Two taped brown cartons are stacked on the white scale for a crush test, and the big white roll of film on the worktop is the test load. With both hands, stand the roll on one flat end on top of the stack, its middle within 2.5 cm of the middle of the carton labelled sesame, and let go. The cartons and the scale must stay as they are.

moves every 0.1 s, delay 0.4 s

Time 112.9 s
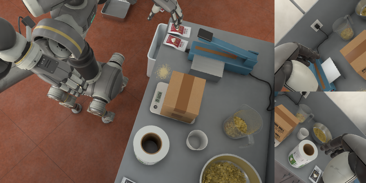C568 R453631312500600500595500469081t513490603i518589604m503590605r489590602l476588586e377644307 L522644374500600500405500531081t513510603i518411604m503410605r489410602l476412586e511622457

hold
Lt506497501i500497499m500499500
Lt531478501i501492497m500492499r500497499
Lt549452489i503479488m500478494r499490496l498496498
Lt543430472i504473481m500472489r497477487l495492494
Lt511424460i504477481m500474486r496474483l492487488
Lt489445468i502486486m500482486r497483488l492488488
Li501495494r498492493
Lt488490495m500494494r499495495
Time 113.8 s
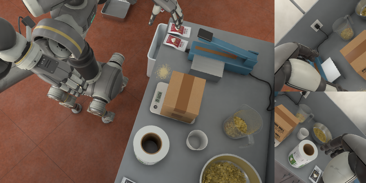C568 R453631312500600500595500469081t513490603i518589604m503590605r489590602l476588586e377644307 L522644374500600500405500531078t542492604i519403601m503401604r489407601l476412585e511622457

Lt493496499l498497496
Rt506503501i500503499m500501500
Rt531522501i501508497m500508499r500503499 Lt497499500
Rt549548489i503521488m500521494r499511496l498504498 Lt499499499
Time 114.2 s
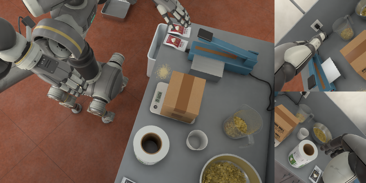C568 R453631312500600500595500469081t513490603i518589604m503590605r489590602l476588586e377644307 L522644374500600500405500531027t554417565i522381584m503374588r486382586l468400576e511622457

Rt543570472i504527481m500528489r497524487l495508494
Rt511576460i504523481m500526486r496526483l492513488
Rt490555468i502514486m500519486l492512488
Rt482529483i501505494r498510491
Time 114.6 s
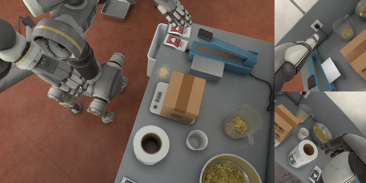C568 R453631312500600500595500469081t522494605i518592603m503592605r489590602l476588586e377644307 L522644374500600500405500531025t547414564i522382585m503371585r485378582l467399575e511622457

Rt488510496m501506494r499504495
Rt492504499
R502503499502501499500r500501499 L500502496499499501500
R506507497504503499500t497502499l499503497 L499506491497498502500
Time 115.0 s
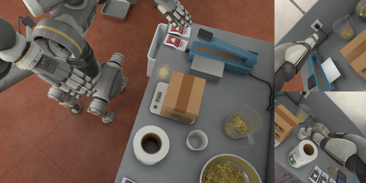C568 R453631312500600500595500469032t561576568i522618585m503623591r486617586l470598578e377644307 L522644374500600500405500531024t547413563i522382585m503371585r485378582l467399575e511622457

R512515492508507497500 L499512480493496504500
R519522488513511495500 L498517469488494507500
R524527484516514494500l500502498 L497522461486492509500
R526529482517515494500t501500500l500502498 L498523459485492510500
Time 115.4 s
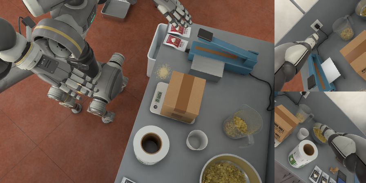C568 R453632312500600501595500469025t547586564i522618585m504629585r485621582l467601575e377645307 L522644373499600499405500530024t547413563i522382585m503371585r485378582l467399575e511622457

R526529483518516493500 L498523459484492509500e505514478
R527528484518516493500l500501498e506525491 L498522459484491509500
R527527483517515493500 L498522458484491510500
R527528482517515494500 L498522459484491510500
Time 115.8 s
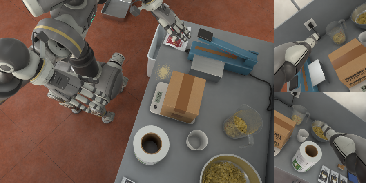C568 R461640308508598518589501455024t547587563i522618585m504629585r485622582l467603572e381653301 L521651361491598484403494522024t547413563i522382585m503371585r485378582l467399575e514627450

R527528481518515494500t499500500l499501499 L499521460484491509500
R527527479518516493500 L500520460485491509500
R527526478517516493500 L500520459485492510500
R527527478517516493500l500501498 L500520460484492510500e498519477
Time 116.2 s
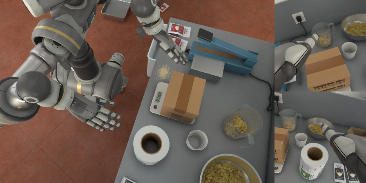C568 R473652301524588540577507436024t548587563i522618585m504629585r485622582l467603572e383663297 L519661342481589459402484512024t547413563i522382585m503371585r485378582l467399575e516634440

R527527478518515493500 L501520461484491509500e497520478
R526526478518515493500 L501519461484491509500e496523476
R527525477517516494500l500501499 L501520461484491510500e494525476
R527525476517516494500l500501499 L502519462484491509500
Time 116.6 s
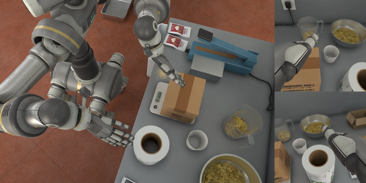C568 R485664293543572554562520424024t546587563i522618585m504629585r485622582l466604571e382664298 L519669323475574438404472504024t547413563i522382585m503371585r485378582l467399575e517644429

R525525476517515493500 L502518464485491509500
R523524477516514494500l500501498 L502518466486492509500
R518519481512511495500 L502514473489494507500
R512512487508508497500 L502509483493496504500
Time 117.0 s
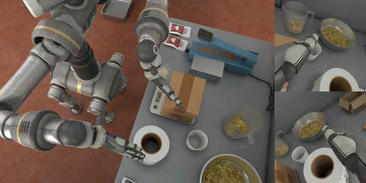C568 R498674284563552558546536419024t547587563i522618584m504629585r485622582l467603572e385666296 L520677305476553419409458500024t547413563i522382585m503371585r485378582l467399575e515653419

R505505494504504498500l500501499 L500503492496497502500
hold
R501501500i500502497
Rl499501498
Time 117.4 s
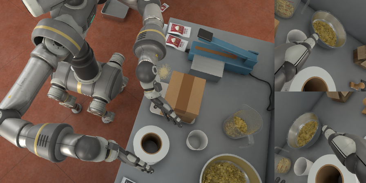C568 R509684274578532554534552421024t547587563i522618584m504629585r485622582l467603572e391670293 L521684290480533408415447500024t547413563i522382585m503371585r485378582l467399575e511664409

hold
R500505501 L500505500
R501514501l500501499 L500514498e500504499
R502527501 L499528497e501518498
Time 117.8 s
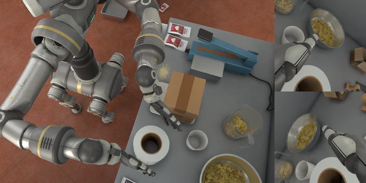C568 R510685272580529553532554422025t547587563i522618584m504629585r485622582l467604571e393670292 L521685288482529406416446499024t547413563i522382585m503371585r485378582l467399575e509666407

R502540501 L499540497e502533498
R501547501l500501499 L499548499e501542499
R500549501 L500549500e499540500
R499547501 L500547500e496539500
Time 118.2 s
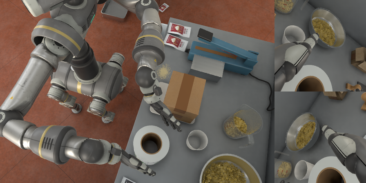C568 R510688272580529552532554422024t547587563i522618584m504629585r485622582l466603572e393671292 L521688288482529406416446499024t547413563i522382585m503371585r485378582l467399575e509667407

R499544500 L500544500
R501534501501500500500 L499534498499500500500
R504522505502500499500 L498521497498500501500
R506510508503500498500 L497510496497500502500e493514498
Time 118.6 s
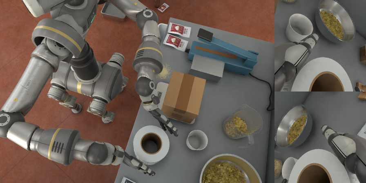C568 R511707273580529553532554422024t547587563i522618584m504629585r485622582l466605570e393672292 L521707287482529406416446499024t547413563i522382585m503371585r485378582l467399575e509683407

R507503510504500498500 L496503496497500502500e494513498
R508500512 L497500496497500502500
R508499513501500499500t499501500
R511499517l500499501
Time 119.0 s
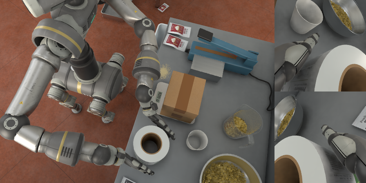C568 R512722274580528553532555423024t547587563i522618584m504629585r485622582l466605570e396676291 L520722286482528406416445500024t547413563i522382585m503371585r485378582l467399575e507694406

R512500519t499501500l500499501
R513502520t499500500 Ll500499499
R515502521t501500500l500498502 L494499495
R514502520l500497503 Ll499500499
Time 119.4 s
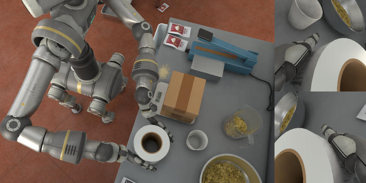C568 R514722277581524553533557425024t547587562i522618584m504629585r485622582l466605569e398677290 L519722285481524405418443502024t547413563i522382585m503371585r485378582l467398573e505697406

Rt498501501l501496504 Ll499500499
R511502515l500497503
Rl500496505 Lt499500500l499501500
Ll499501500
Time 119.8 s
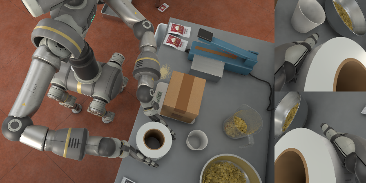C568 R516721281582523553533556424025t550587561i522619584m504629585r485622582l466605569e399678290 L522722287482524405418443501024t547413562i522382585m503371585r485378582l467396571e507697407

R511498514t497500502l499496505 L487496488l499501500
R510491514 L487489488l499501500
R510478513 L486476488l499501499
R509462513l499495506 L484459488t502501500l499500498
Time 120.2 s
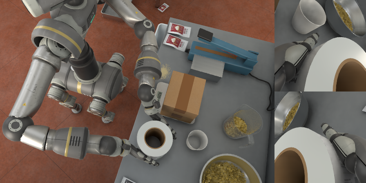C568 R517722282582523553533557424024t548588561i522619584m504629585r485622582l467605569e399678290 L522722288482523405418443502024t547413562i522382585m503371585r485378582l467395570e508698408

R507447513t501499501l501495506 L481445489t503501500l500500499e493467486
R506442514l501494507 L481440489t504501500l500501499e494456486
R508441513t502498501 L484439488l500500499e493450485
R509441514t503498501i500500499 L485440488l500500498e490449486
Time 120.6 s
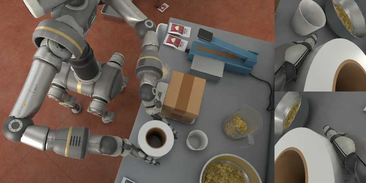C568 R518719282582523553532558425023t543589562i522619584m504629585r485622582l465605569e398677290 L524720288482523404418442502023t544412562i522382585m503371585r485378582l466395569e509697409

R511442518t506497501 L487442493t503501500l500500498e490453490
R514446526t506497501l501494507 L490446501t503501500l500500498e493456497
R517459530498499501500t507497500i500501499 L494460505t503502500l500500498e496467501
R518475530t507497500i500501499 L495476504t502501501l501500498e497480501
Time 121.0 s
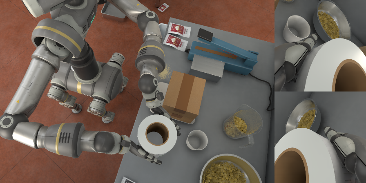C568 R517697282582522553533558425023t541589563i522619584m504629585r485622582l465605570e396674291 L523698288482522404418442502023t545412562i522382584m503371585r485378582l465394568e511682409

R514487525t508497500 L492489499t503502501l501500498
Ri500501499l499494505 Lt503501501l500500498
Rt508497500i500501498l498494505 Li500498497l500500499
Rt508497500l498493506 Lt502501500l499500499
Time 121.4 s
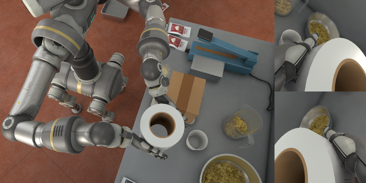C568 R520677286582522553533558425023t541588563i522617586m504629585r485622582l467604570e401675290 L525677292482522404418442503024t547412562i522382584m503371585r485378582l465393566e513666412

Rt508497500l498493507 Ll500500498
Rt509497500i500500499l498493507 L485498489l500500498
R509495518i501504496 L487497492l500500498
R512494523t508497500 L490495497l499500498
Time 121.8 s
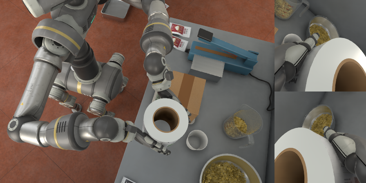C568 R522675288582522553533558425023t543588563i522618585m504629585r485622582l468604570e403676289 L527674294481522404419442503024t548413563i522382584m503371585r485378582l466393566e515665415

R518493533t507496500l499493507 L497495507l499501499
R525493543498498501500t507496500 L503495517502500498500l499501499
R531494551t506497500i500500499l500493507 L509496524l499501499e512495520
R533494554498498500500t507497500e548513498 L512497527l499501499e513495524
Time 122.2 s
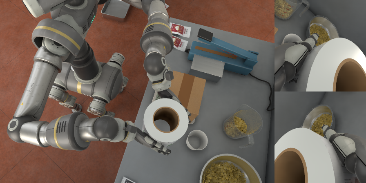C568 R523675288582522553533558425023t547587562i522616586m504629585r485622582l466603571e404677289 L528675295481522404419442503024t546413563i522382584m503371585r485378582l466392565e515665415

R532494555498497500500 L512497528502500499500t504501500l499501499e512497525
R532493555t507497500i500500499 L512496528l499501499e510497525
R532494555t506497500i500503496 L512497527l499501499e508498525
R532494554498498500500t505498500 L513498527502501498500t503502500l500501499e507499524
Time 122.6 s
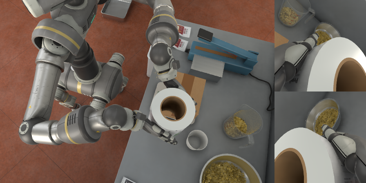C568 R530674299581523554533558426025t547587562i522619583m504629585r485622582l467603571e413681288 L535674305483522404418442502024t546413563i522382584m503371585r485378582l466392566e522665425

R529496551t504498500l499493507 L510499524t502501500l500501499e505499521
R526497546498498500500t504498500 L507500518l500501499e503499516
R519498537 L501500509502501499500t502501501l500501499
R513499529498498500500 L495502500l500501500
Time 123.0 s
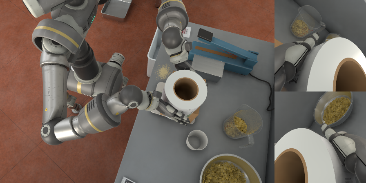C568 R542674316581523555534558426024t549587562i522617586m504629585r485622582l466603571e430685289 L546674322484522404419442500024t548413562i522382584m503371585r485378582l465392565e529666442

R508502521 L490505493t502501501l500501500
R505505517 L487508489l500501500
R504506516 L486509487502501498500t502501500l500501500
R504505515t506497500 L486508487t502501500l500501500
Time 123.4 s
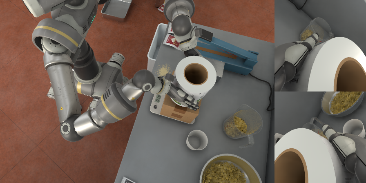C568 R551676329580523556535558426024t547588562i522618584m504629585r485622582l466603572e443688292 L555675336485522404419442500024t547413562i522382584m503371585r485378582l466392565e531668454

R504502515 L486505487t501501500l500501499
Ll499501499
R506500513t506497501 Lt500500501l499500498
Rt507497501 Ll498500498
